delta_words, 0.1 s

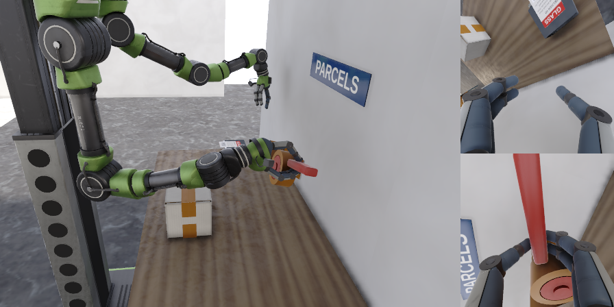R 193 395 768, 93 32 17, -26 92 -30, 16, tips 0 -15 144, 12 18 146, -12 18 147. L 177 445 1518, -1 86 -50, 56 42 71, 60, tips 0 39 146, 12 -38 147, -12 -38 147. Base. Camera 744, 1 43 90, 100 -3 0

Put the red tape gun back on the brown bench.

R left 1 down 32 near 2 tipaway 2 tipright 12 close 15t500522490i500479492m500475488 L right 0 close 1t500500500i500500500m500500500 B500500500
